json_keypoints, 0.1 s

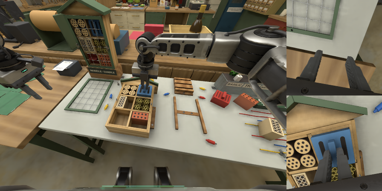R 479 -10 103, 0 1 -100, -16 -99 -1, 11. L 397 422 151, 0 0 -100, -99 15 0, 45. Base. Head 0 49. Camera 118 0 443, 66 0 -75, 0 -100 0
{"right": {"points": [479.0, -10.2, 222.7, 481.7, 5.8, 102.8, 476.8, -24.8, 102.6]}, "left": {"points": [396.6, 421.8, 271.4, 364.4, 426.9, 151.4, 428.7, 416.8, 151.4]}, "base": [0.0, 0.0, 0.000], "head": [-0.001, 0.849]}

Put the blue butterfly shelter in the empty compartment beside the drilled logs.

{"right": {"points": [478.8, -10.3, 199.9, 481.3, 3.6, 80.0, 477.1, -22.7, 79.8]}, "left": {"points": [396.5, 421.9, 271.4, 364.3, 426.9, 151.4, 428.6, 416.9, 151.4]}, "base": [0.1, 0.0, 0.000], "head": [-0.001, 0.847]}
